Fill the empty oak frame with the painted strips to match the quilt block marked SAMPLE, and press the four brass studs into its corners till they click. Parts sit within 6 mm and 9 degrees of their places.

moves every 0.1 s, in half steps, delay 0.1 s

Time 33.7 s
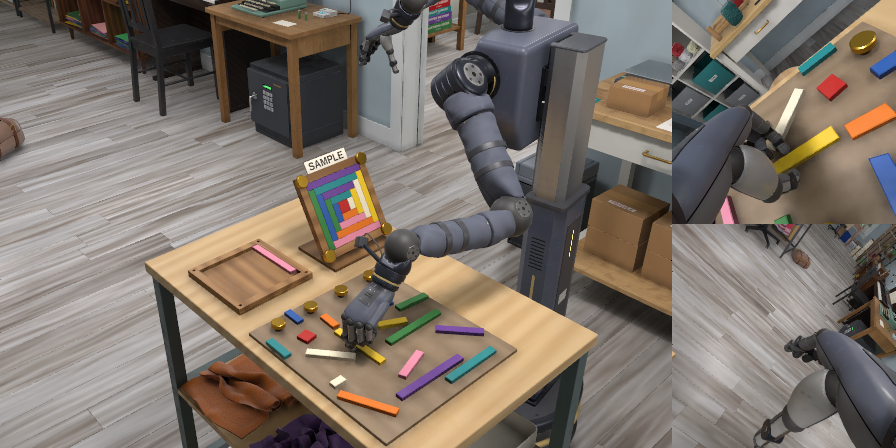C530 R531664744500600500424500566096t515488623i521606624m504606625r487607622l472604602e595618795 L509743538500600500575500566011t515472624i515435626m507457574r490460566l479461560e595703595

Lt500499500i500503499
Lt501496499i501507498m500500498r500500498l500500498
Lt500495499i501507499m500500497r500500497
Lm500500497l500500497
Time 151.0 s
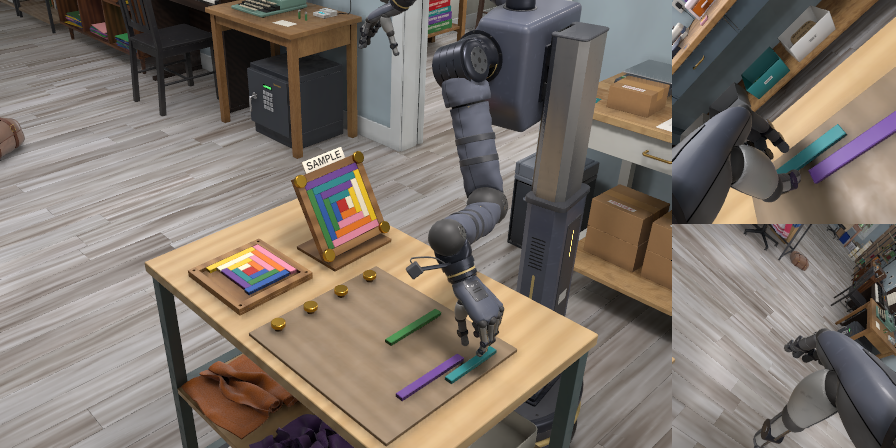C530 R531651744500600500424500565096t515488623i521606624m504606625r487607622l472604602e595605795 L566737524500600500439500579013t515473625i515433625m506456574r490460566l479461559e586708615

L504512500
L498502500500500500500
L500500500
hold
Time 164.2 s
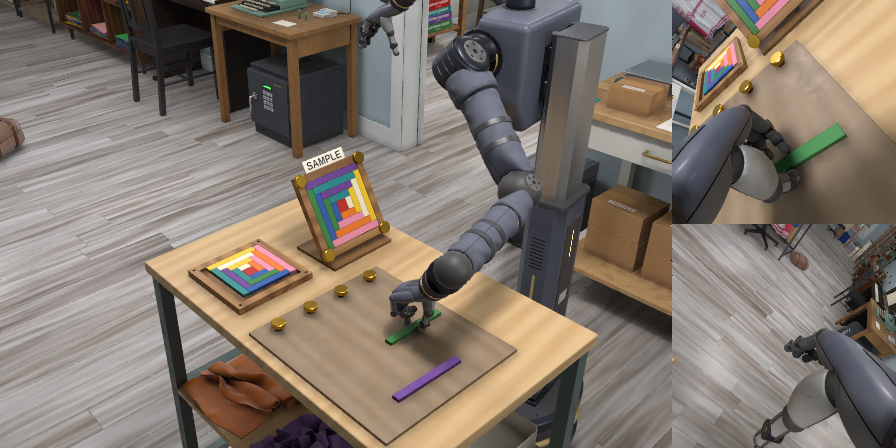C530 R531652744500600500424500566096t515488623i521606624m504606625r487607622l472604602e595605795 L539743553500600500565500424012t515473624i515433625m506456574r490460566l479461559e598687594

Lm500500497
Li500502500m500500497r500500497l501500497
L498502502t500497500m500500497r500500497l501499498
Lm500500497
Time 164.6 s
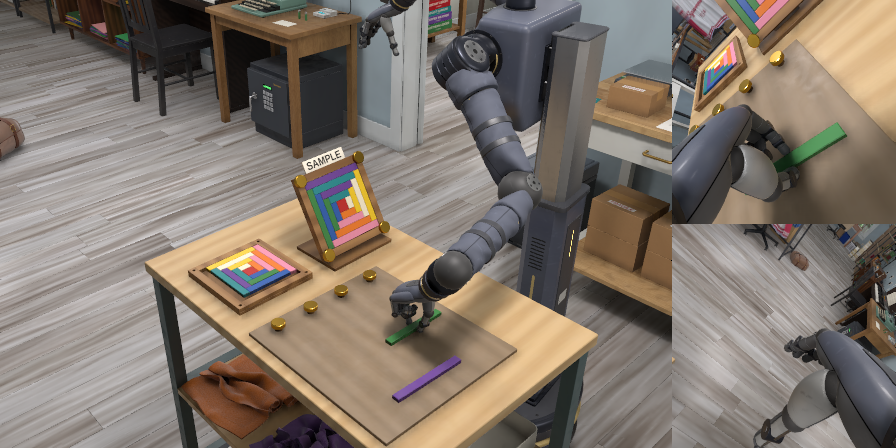C530 R531652744500600500424500565096t515488623i521606624m504606625r487607622l472604602e595605795 L539744553500600500565500424007t515469623i516438624m507456570r490460562l479461556e599687593

Lt500496500i500501500m500500497r500499498l500499499
Lt500496499i500502500l500499499
R500500500 Lt500496499r500499498
Lt500496499i500503499
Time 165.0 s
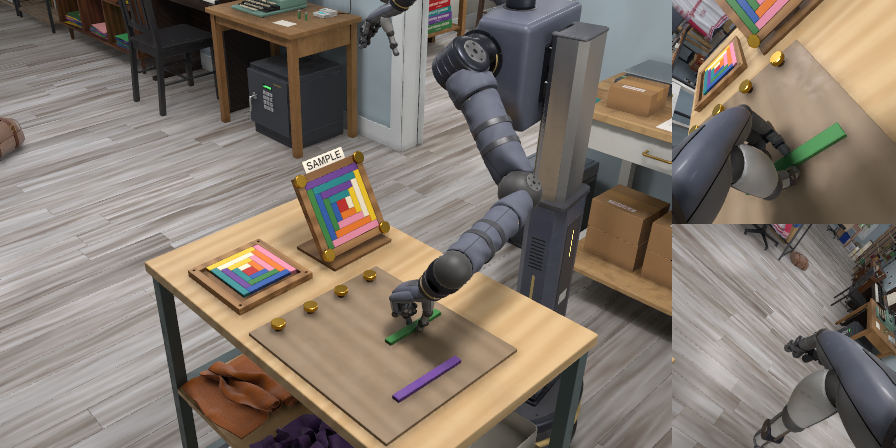C530 R531652744500600500424500565096t515488623i521606624m504606625r487607622l472604602e595605795 L539743553500600500565500424006t515468624i516438625m507456567r490459560l479459554e599687594

hold
hold
hold
L498488500
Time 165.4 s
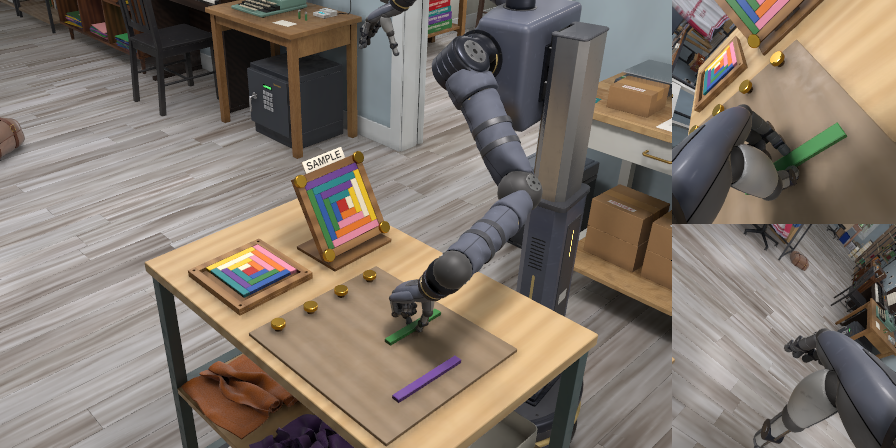C530 R531652744500600500424500565096t515488623i521606624m504606625r487607622l472604602e595605795 L539743553500600500565500424006t515468624i515438624m507456567r490459559l479459554e598687594

L494460502
L472444513
L437452527500500502500
L409470540498500502500
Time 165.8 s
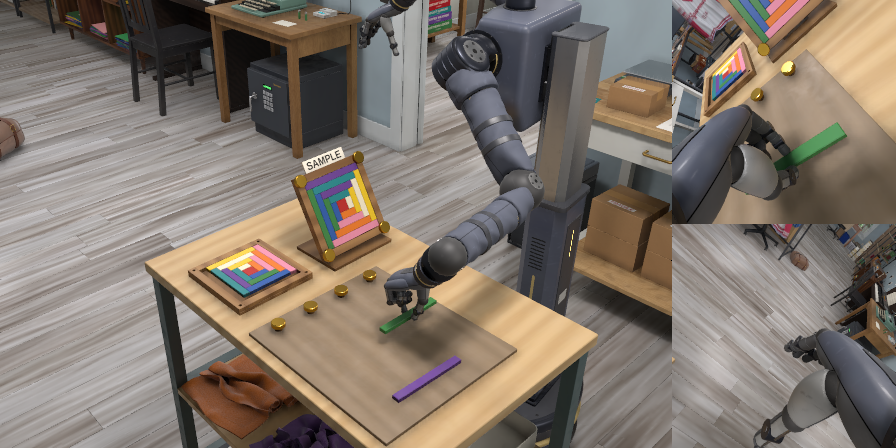C530 R531651744500600500424500566096t515488623i521606624m504606625r487607622l472604602e595605795 L535735555500600500565500424005t515468624i515438624m507456567r490459559l479459554e599686593

L397486546498500502500
L395496548
L397498548498500502500
L399498550498500504500
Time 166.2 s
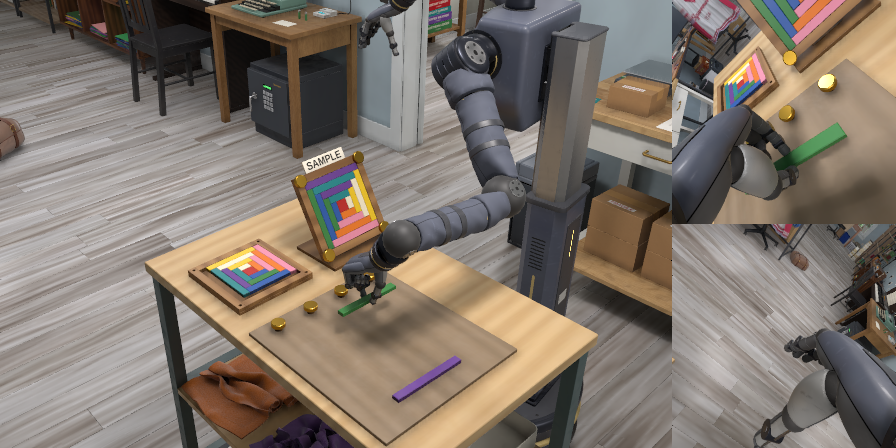C530 R530652744500600500424500566096t515488623i521606624m504606625r487607622l472604602e595605795 L512733565499600498565500424005t515468624i515438624m507456567r490459559l479459554e589689591

L399498554e436520507
L399496556498498504500
L401496558
L403496560498500502500
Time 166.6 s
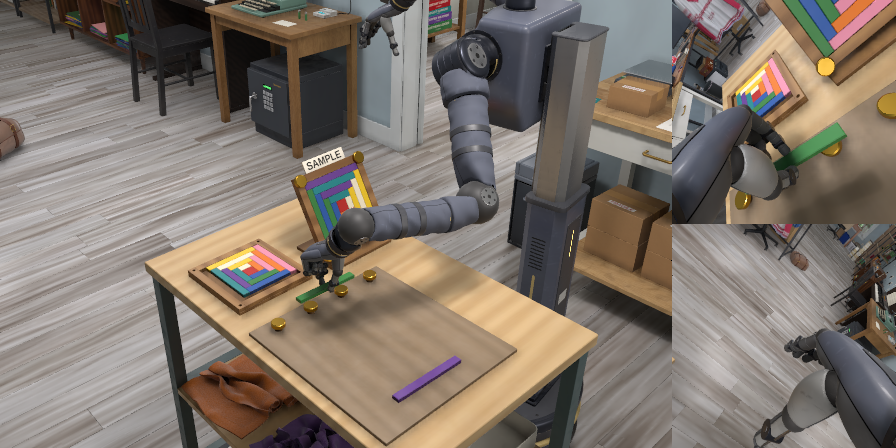C530 R530652744500600500424500565096t515488623i521606624m504606625r487607622l472604602e595605795 L487732578497600497566500425005t515468624i515438624m507456567r490459559l479459554e572693592

L403496560498500502500
L405498560498500504500
L409506558498500504500
R500500500 L429522545
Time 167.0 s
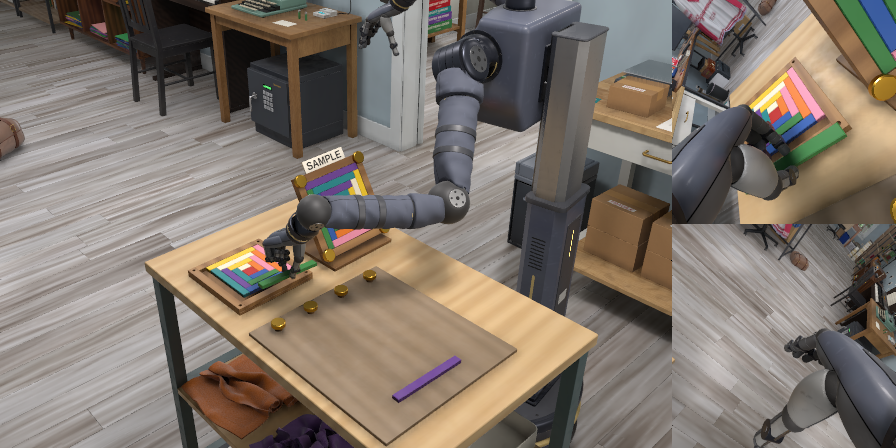C530 R531652744500600500424500566096t515488623i521606624m504606625r487607622l472604602e595605795 L466732591495600495566500425005t515468624i515438624m507456567r490459559l479459554e556693595

L461538525
L484538510
hold
hold
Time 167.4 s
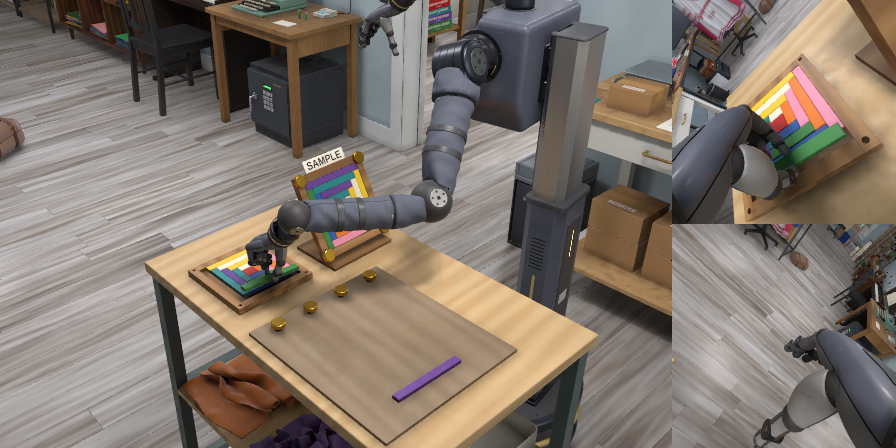C530 R530652744500600500424500566096t515488623i521606624m504606625r487607622l472604602e595605795 L460739595495600495566500425005t515468624i515438624m507456567r490459559l479459554e551694597

L502500500498500502500
L500500502
hold
L502500500
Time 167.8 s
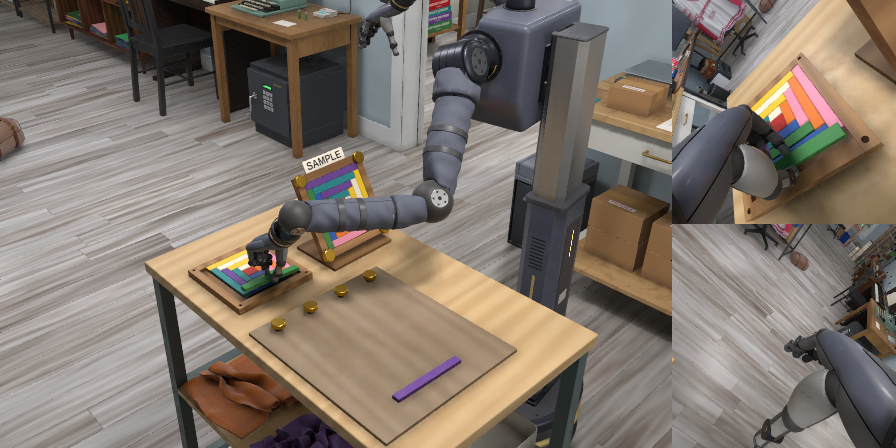C530 R530652744500600500424500565096t515488623i521606624m504606625r487607622l472604602e595605795 L460739595494600494566500425005t515468624i515438624m507456567r490459559l479459554e552694598

L504504498
L506506498500498500500
L504506500
L500506500
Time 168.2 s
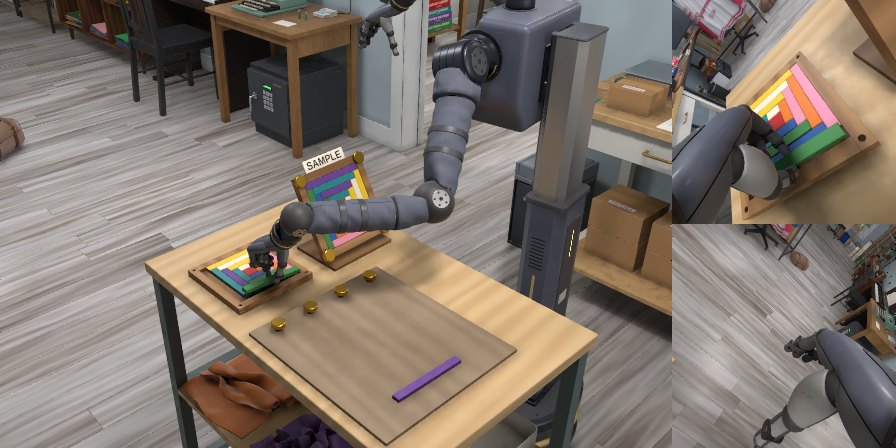C530 R530652744500600500424500565096t515488623i521606624m504606625r487607622l472604602e595605795 L461740594494600494566500425005t515468624i515438624m507456567r490459559l479459554e552695598

L500508500
L502506502
L506504504
L506500504
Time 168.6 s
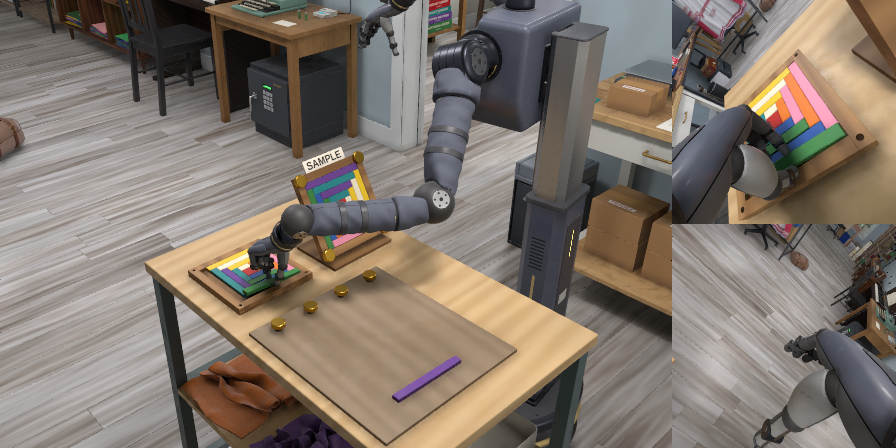C530 R530652744500600500424500565096t515488623i521606624m504606625r487607622l472604602e595605795 L461741595494600494566500425005t515468624i515438624m507456567r490459559l479459554e553695598

hold
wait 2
L500500502t501498500i500502500
L500498502t501500500i500501500
L502500502t500501500i500499500
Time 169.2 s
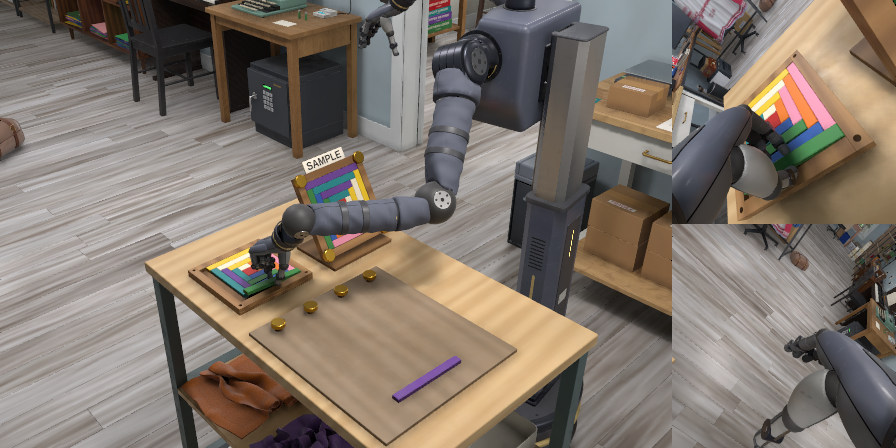C530 R530652744500600500424500565096t515488623i521606624m504606625r487607622l472604602e595605795 L461741595494600494566500425006t514468624i515438625m507456567r490459559l479459554e553695598

Lt500503500i500497500
L500500500t500504500i500495500
L498498500t500504500i500497500
L496488502t500504500
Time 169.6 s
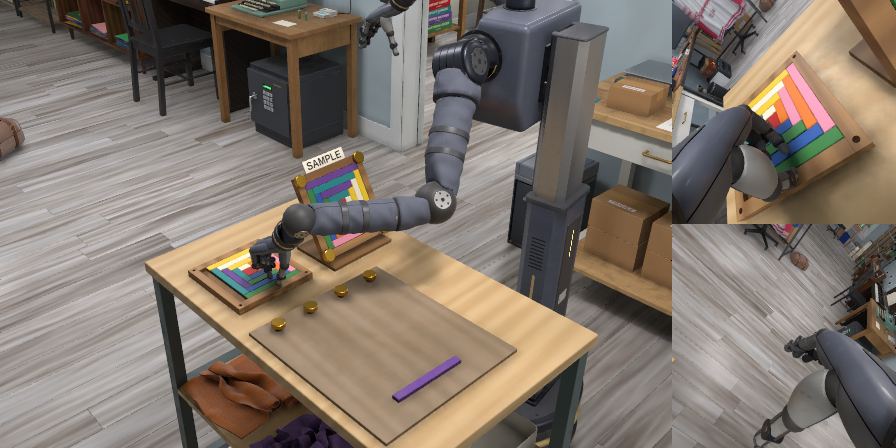C530 R531652744500600500424500566096t515488623i521606624m504606625r487607622l472604602e595605795 L462741595494600494566500425009t514470624i515435625m507456567r490459559l479459554e554695598

L492482506502500502500t500504500i500498500m500500502r500500502l500500502
L482486514506500506500i500497500r500500503l500501504
L474496523508500508500i500497501m500500502r500500504
L482508516506502506500t501501501m500500505l501502503
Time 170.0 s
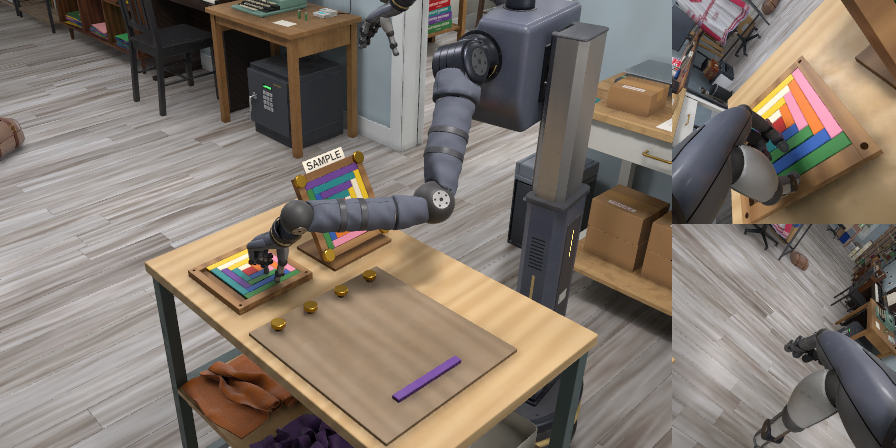C530 R531652744500600500424500566096t515488623i521606624m504606625r487607622l472604602e595605795 L459739597492600496566502425016t514475624i516432625m507456568r490459561l478459556e552695599

L494516506m499500505r500500502
L500514500t501501500r500500502l500500501
L500508500m500500502l500500501
L502504500i499500500
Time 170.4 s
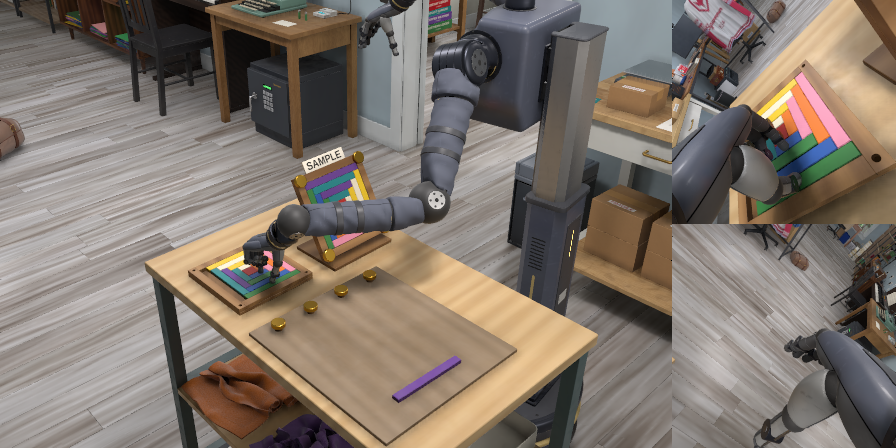C530 R530652744500600500424500566096t515488623i521606624m504606625r487607622l472604602e595605795 L457741599490599499566506425018t515476624i516430626m506457573r490459564l479461559e551696600

L502494498500498500500r500501501
L502466496500492498500
L508442490500484498500
L525448469502466498500
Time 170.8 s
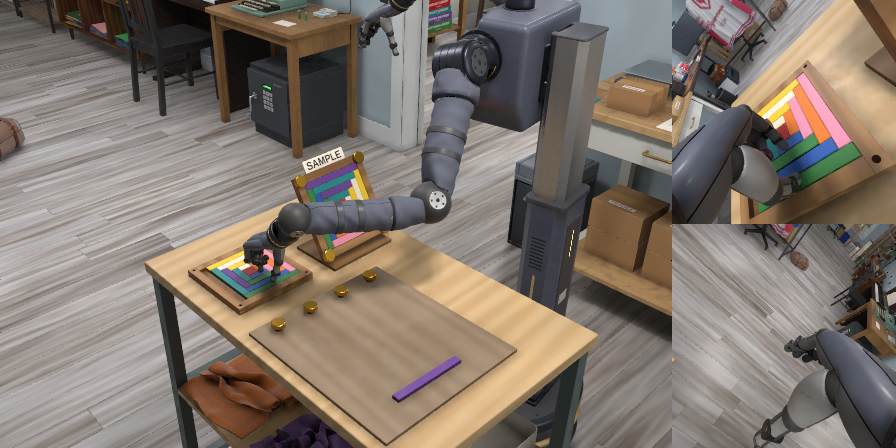C530 R530652744500600500424500565096t515488623i521606624m504606625r487607622l472604602e595605795 L457738599490600499568506427018t515477624i515430626m507457574r490460566l479461559e551696600

L539468449502450498500
L547486439502442498500e558522511
L547496437502440498500
L547500439502440498500
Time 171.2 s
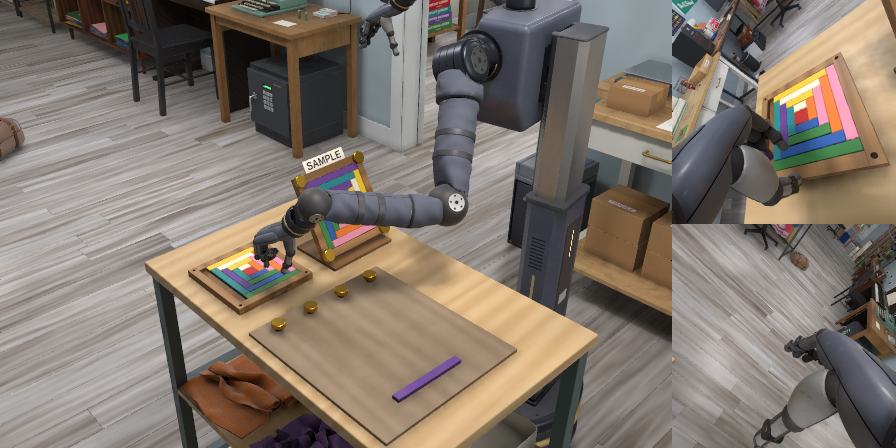C530 R531652744500600500424500565096t515488623i521606624m504606625r487607622l472604602e595605795 L466730587493600497591506458018t515477624i515430626m507457574r490460566l479461559e565700600

L549500439502442498500
L551500437502442498500
L551500437504440498500
L551500437504440498500
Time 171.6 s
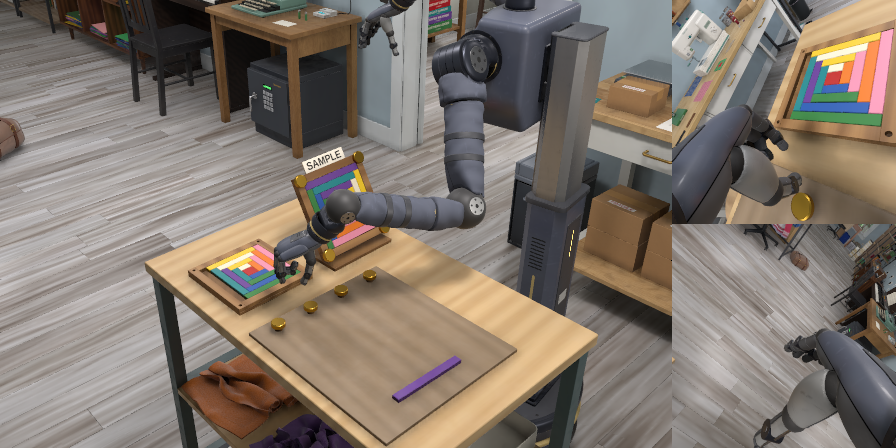C530 R530652744500600500424500566096t515488623i521606624m504606625r487607622l472604602e595605795 L475730575495600496600505497018t515477624i515430626m507457574r490460566l479461559e572702603

L551500439502440498500e515518528
L551500439502442498500e509518530
L551500441502444500500
L547500445502452500500
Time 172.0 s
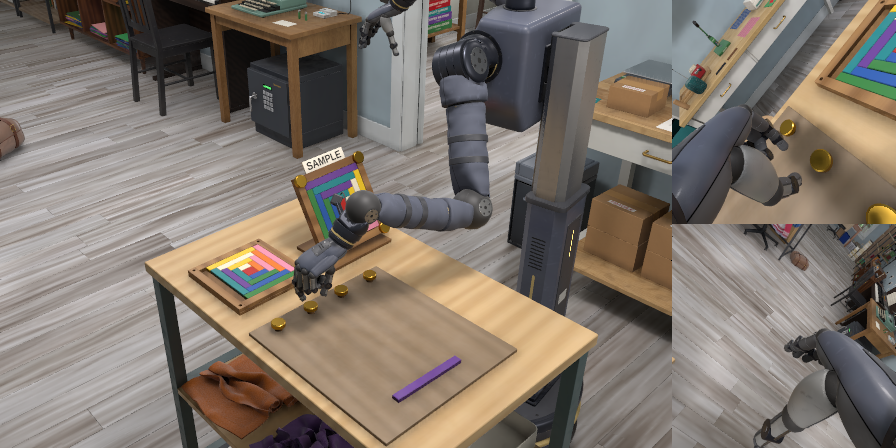C530 R530652744500600500424500565096t515488623i521606624m504606625r487607622l472604602e595605795 L487730561497600497591504541018t515477624i515430626m507457574r490460566l479461559e576706609

L541502453502464500500
L525500473500480498500
L508500492500494498500
L498500500
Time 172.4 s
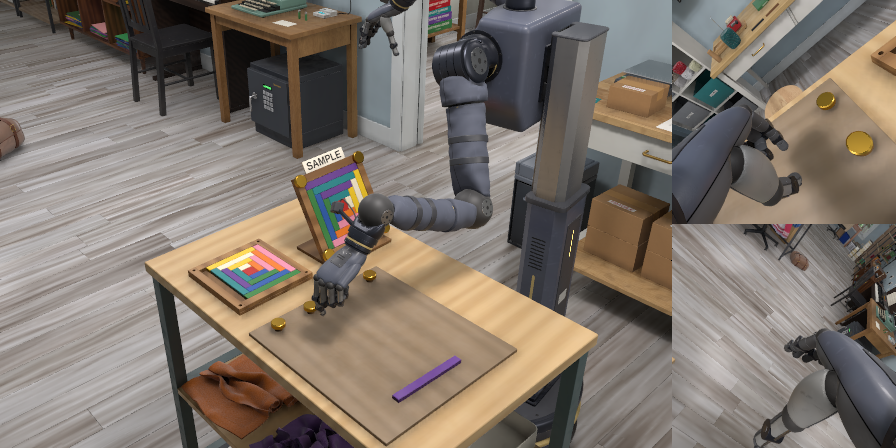C530 R531651744500600500424500565096t515488623i521606624m504606625r487607622l472604602e595605795 L496730552498600498576503565018t515477624i515430626m507457574r490460566l479461559e577707612

hold
hold
L502498500
L502500498500498500500
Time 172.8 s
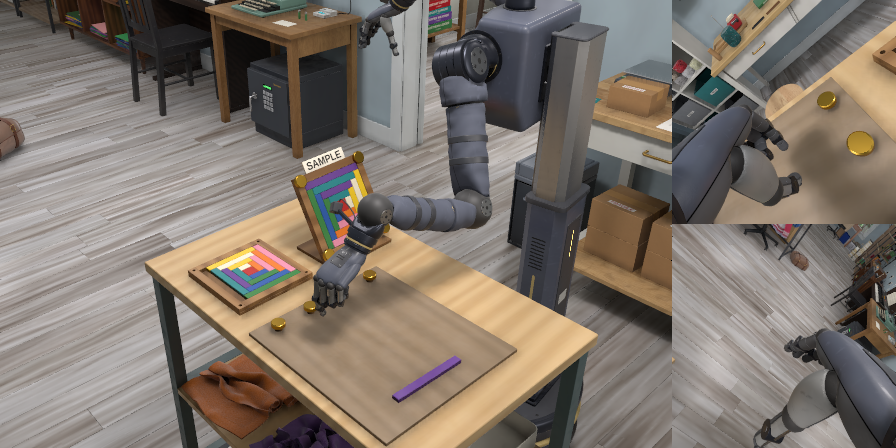C530 R530652744500600500424500565096t515488623i521606624m504606625r487607622l472604602e595605795 L495730552498600498576503565018t515477624i515430626m507457574r490460566l479461559e577707612

L508504494502492500500
L518508486506484498500e504494492
L529514473512472494500e510488482
L541518461514460492500e507486476
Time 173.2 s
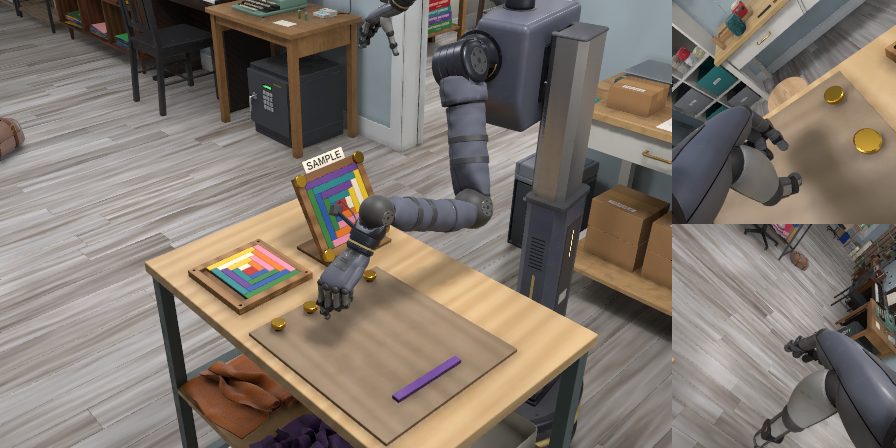C530 R530652744500600500424500566096t515488623i521606624m504606625r487607622l472604602e595605795 L498731550499600501570500571018t515477624i515430626m507457574r490460566l479461559e577707611

L553520453514448492500e509484474
L565520445512438490500e511480470
L573514438510432490500e511476468
L577510434506426492500e511474466
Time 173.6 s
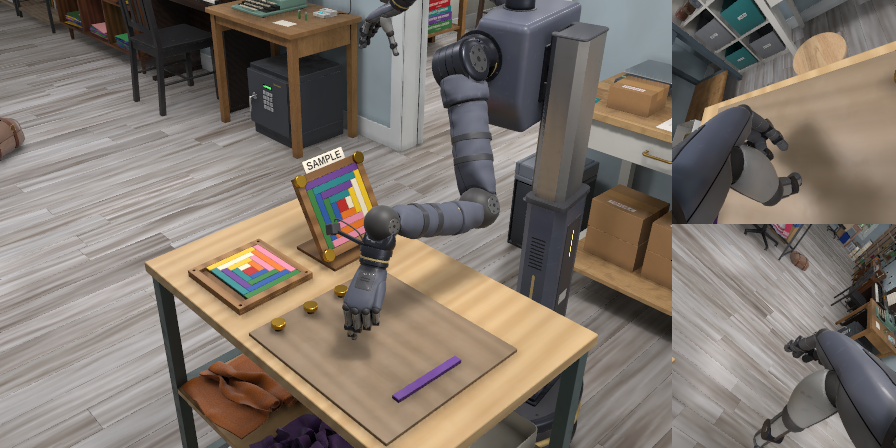C530 R530652744500600500424500565096t515488623i521606624m504606625r487607622l472604602e595605795 L511736539503599512535488593018t515477624i515430626m507457574r490460566l479461559e580703605

L581504434500422492500e511472468
L581498436494424494500e509472468
L579492440490428494500e509474470
L573488448488434494500e505476474
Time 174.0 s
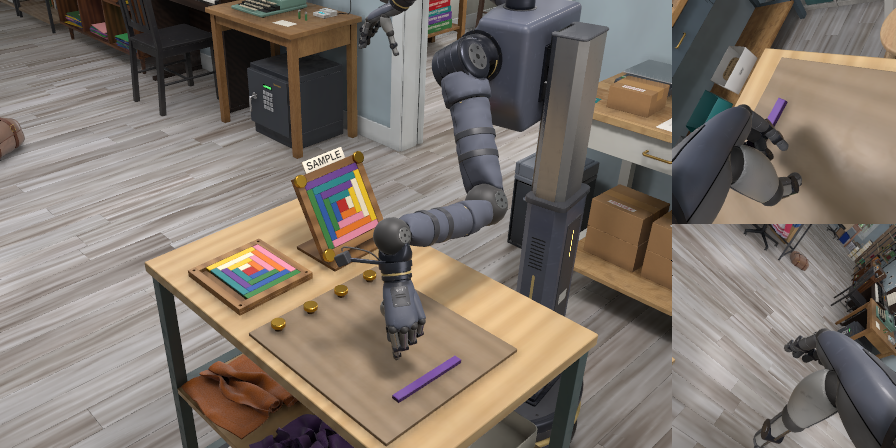C530 R530652744500600500424500566096t515488623i521606624m504606625r487607622l472604602e595605795 L528736525500599512478488597018t515477624i515430626m507457574r490460566l479461559e582697598

L563484457486442496500e504478478
L553484465486452496500e504480482
L539486475488466496500e504486486
L524492486492480498500e502492492
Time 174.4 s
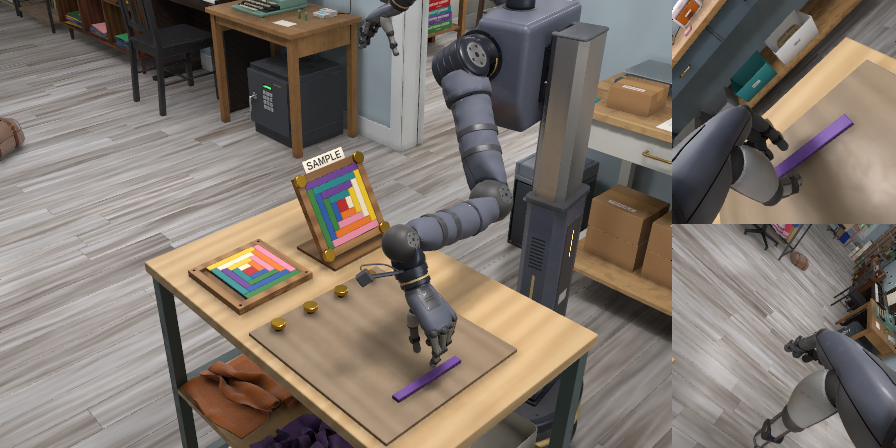C530 R531652744500600500424500566096t515488623i521606624m504606625r487607622l472604602e595605795 L541733515500600502441498581018t515477624i515430626m507457574r490460566l479461559e583692593

L510498494
L504500498500498500500
hold
hold
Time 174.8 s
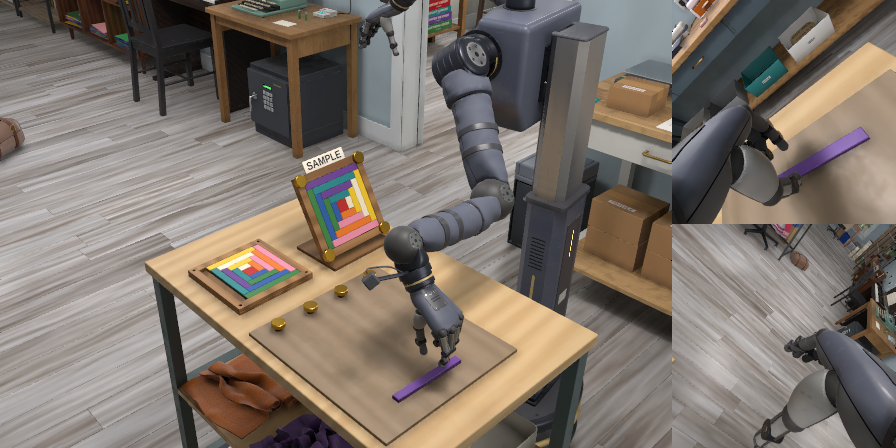C530 R530652744500600500424500566096t515488623i521606624m504606625r487607622l472604602e595605795 L544732514500600500436500577018t515477624i515430626m507457574r490460566l479461559e584691592

L498516502
L498532502500502498500
L498536500
L500528500
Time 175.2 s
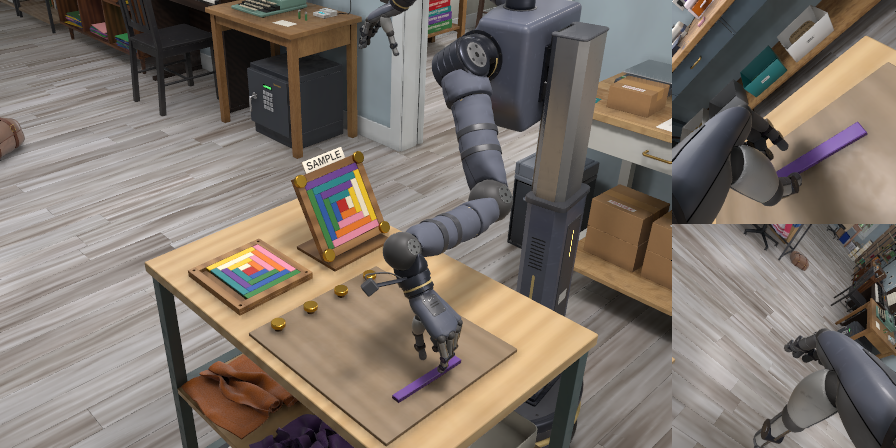C530 R531652744500600500424500565096t515488623i521606624m504606625r487607622l472604602e595605795 L543737514501600500437500577018t515477624i515430626m507457574r490460566l479461559e583692593

L500514500
hold
L500500500
hold
hold
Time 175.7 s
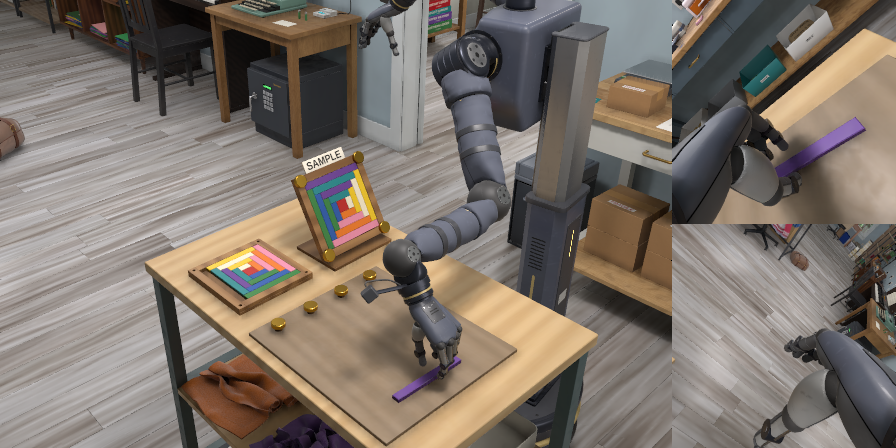C530 R530652744500600500424500565096t515488623i521606624m504606625r487607622l472604602e595605795 L543740514501600500437500577018t515477624i515430626m507457574r490460566l479461559e582693594

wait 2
L498498500
hold
L498500500
hold
L502500500
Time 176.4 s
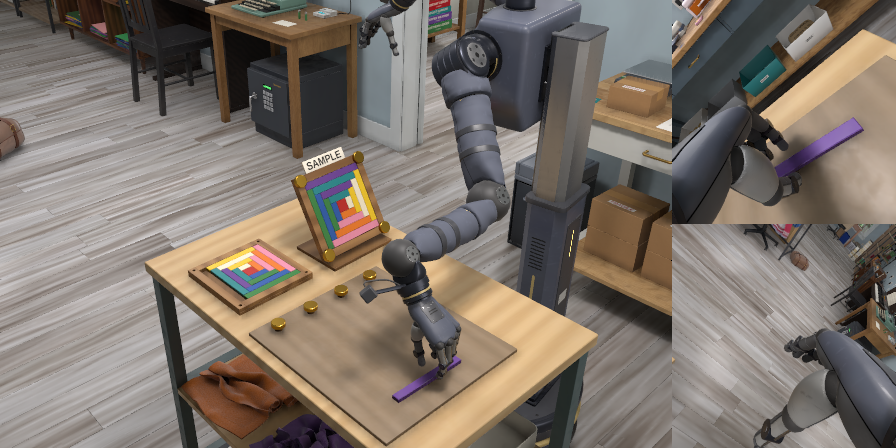C530 R530652744500600500424500565096t515488623i521606624m504606625r487607622l472604602e595605795 L543740514501600500437500577018t515477624i515430626m507457574r490460566l479461559e582693593

L500500496
L494500492500500502500
L490500490
hold
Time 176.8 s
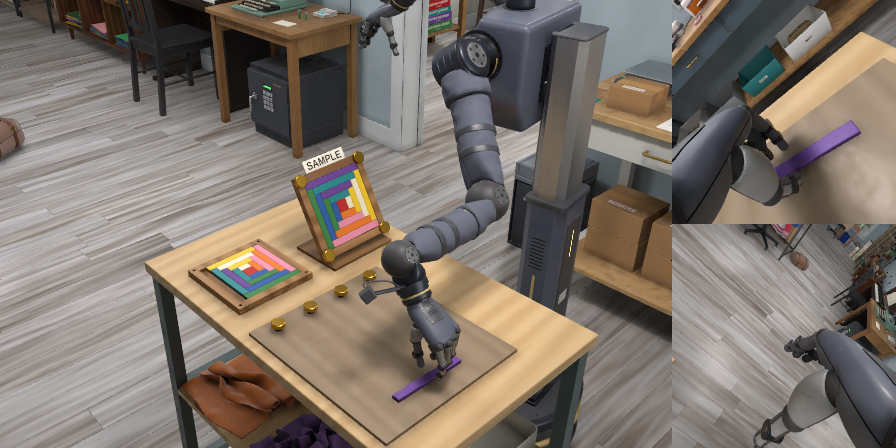C530 R531652744500600500424500565096t515488623i521606624m504606625r487607622l472604602e595605795 L542740513500600500437500577018t515477624i515430626m507457574r490460566l479461559e581693593

hold
hold
hold
hold
L502512502500502500500t500496501i500506500
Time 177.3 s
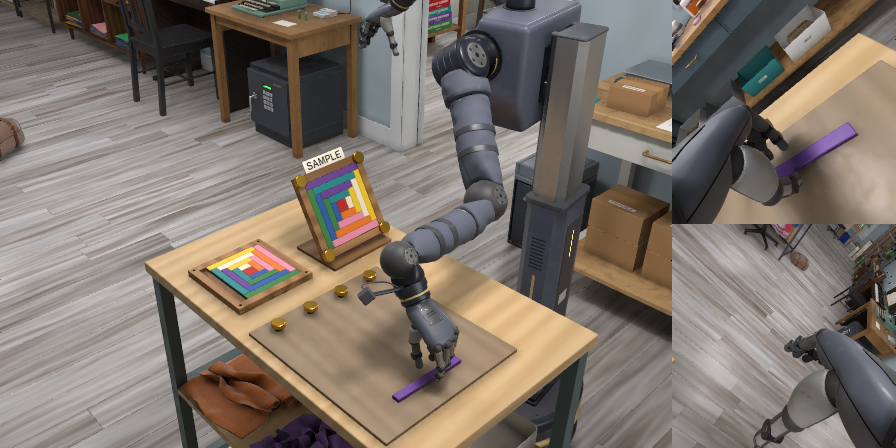C530 R531652744500600500424500566096t515488623i521606624m504606625r487607622l472604602e595605795 L542740512500600500437500577018t515477624i515430626m507457574r490460566l479461559e580692593

L502524502
L500520500t500496500i501507500
L500510500t500494500
L500506500t500495499i501505499m500500499l500500499
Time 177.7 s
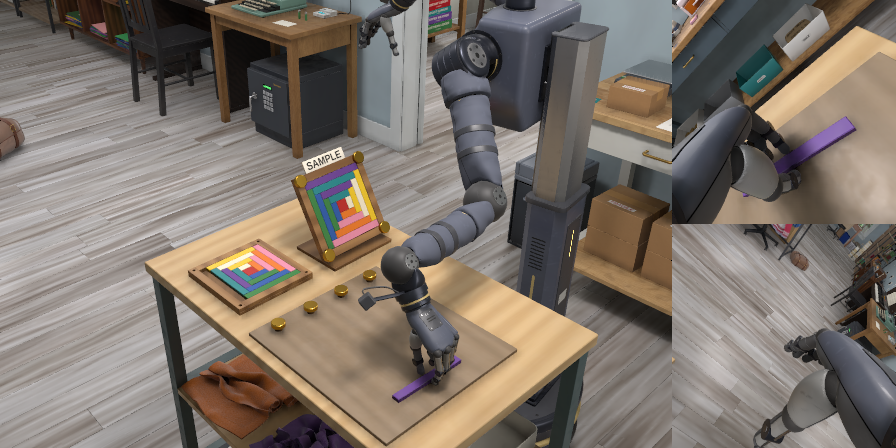C530 R531652744500600500424500565096t515488623i521606624m504606625r487607622l472604602e595605795 L542743512500600500437500578012t515473625i515436626m507457574r490460566l479461559e580693593

R500500500 L498506502t500494498i501507498m500500497r500500497l500500498
Lt500499500i500502500m500500501r499500500l500500501
Lt500501500i500501500r500500501l500500501
Lt500496499i500505498m499500500r500499500l501500500
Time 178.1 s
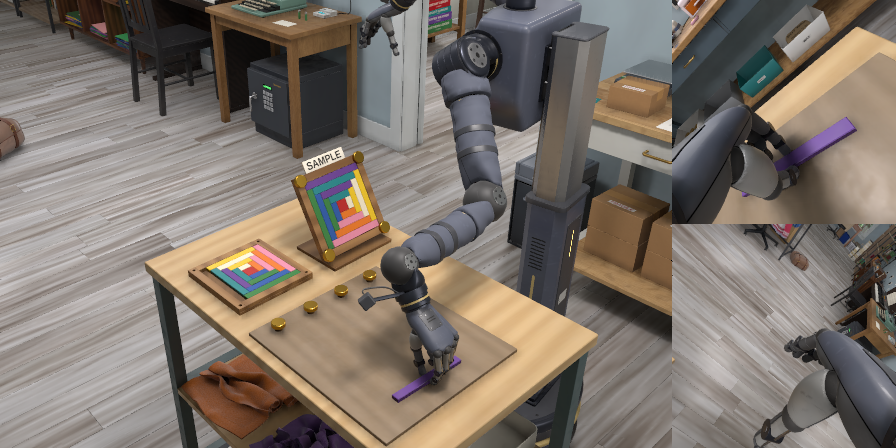C530 R531652744500600500424500565096t515488623i521606624m504606625r487607622l472604602e595605795 L542743512500600500437500578006t515469624i516438625m507457573r490460564l479461558e580693593

L498502500m500500497r500500497l501500497
L490476504500502500500t500495499i501506499r500500497
L476446508500508500500m500500497r500500497l500500497
L442444519500520500500m500500497r500500497
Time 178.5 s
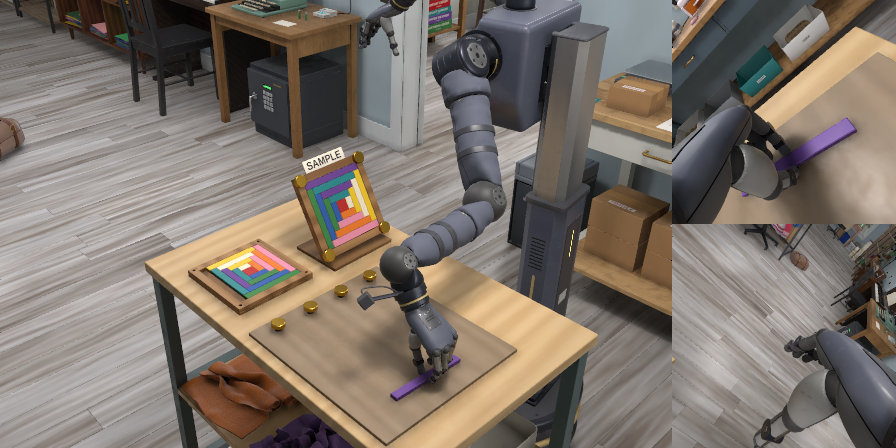C530 R531652744500600500424500565096t515488623i521606624m504606625r487607622l472604602e595605795 L541741513500600500438500578005t515468624i516439625m506457572r490460563l479461557e580693593

L409460532502532498500m500500497r500499498l500499498
L389482540502536498500t500496499i500503499m500500497e464494491
L383494542502538498500t500497499i500502499m500500499
L385500546502538498500t500498499i500501499l500500501
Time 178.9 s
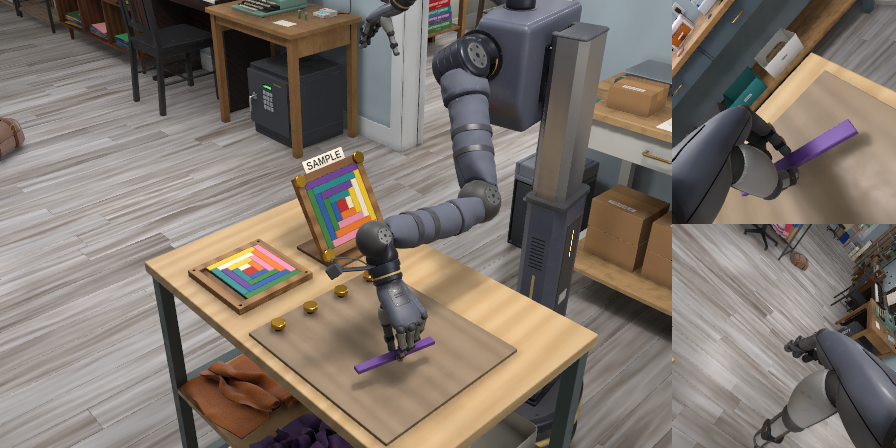C530 R531652744500600500424500566096t515488623i521606624m504606625r487607622l472604602e595605795 L523733519501600500455500589005t515469624i516439625m507456568r490459560l479460555e575692591

L387498550500538500500t500498500m500500502r500500501
L391498556500538500500t501496499i501504499m500500501
L393498560500538500500t501495499i501505499e456494501
R500500500 L395498566502538500500m500500498r500499499l501499499e456492501
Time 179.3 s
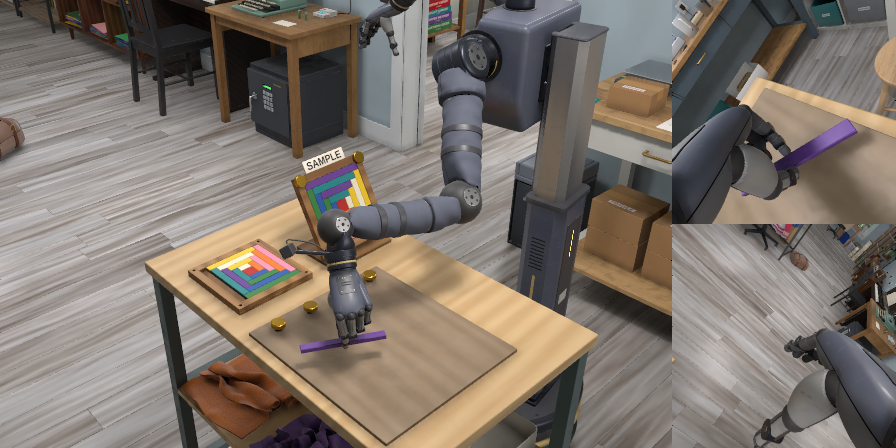C530 R531651744500600500424500566096t515488623i521606624m504606625r487607622l472604602e595605795 L498732530503600500483501599006t515469624i516439625m507456569r490459561l478460555e565692592

L397498568502538498500t500495499e454494503
L401498572500538498500r499499498e454496507
L404496578500538500500l500500499e454496509
L408496582500538500500
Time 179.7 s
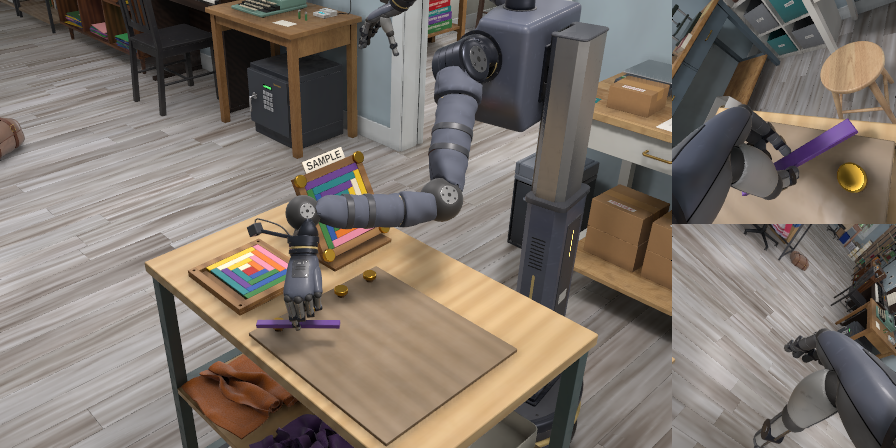C530 R530652744500600500424500565096t515488623i521606624m504606625r487607622l472604602e595605795 L475732545505600499512500599005t515468624i516439625m507456567r490458560l479459554e555690592

L412496586500538500500
L414496590500538500500
L418496594500538498500
L422498594500538498500e454488515
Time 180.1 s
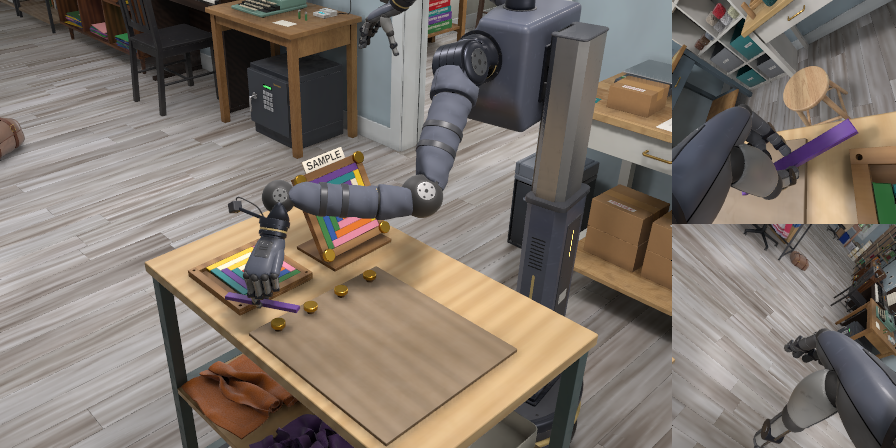C530 R531651744500600500424500566096t515488623i521606624m504606625r487607622l472604602e595605795 L455732564505600497540501592005t515468624i516439625m507456567r490458559l478459554e544689596

L426498596500538500500t501496499i500503499r500500501
L430504597500538500500l500500501
L436514591502536500500
L453530565502528500500t501495499i501504499
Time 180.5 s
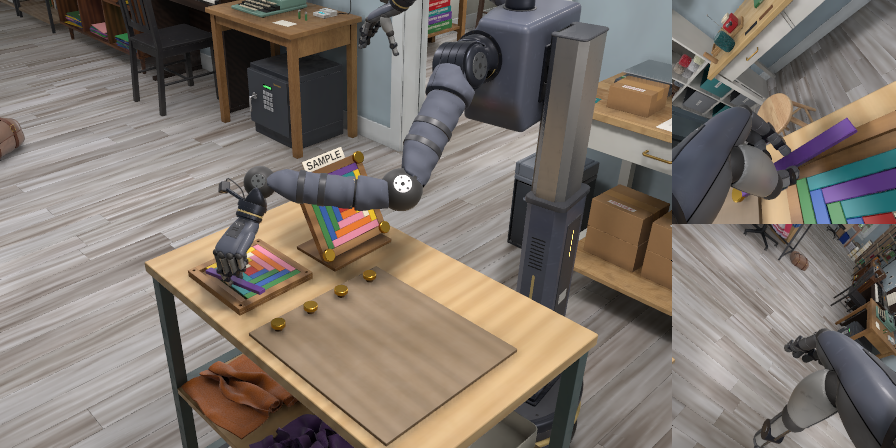C530 R530651744500600500424500566096t515488623i521606624m504606625r487607622l472604602e595605795 L439732585505600495564500576005t515468624i516439625m507456567r490458560l478459554e533687600

L475542537500518500500i501505499l501500500
L492530514r500500499l501500499
L500510502
Lt500496499i500504499
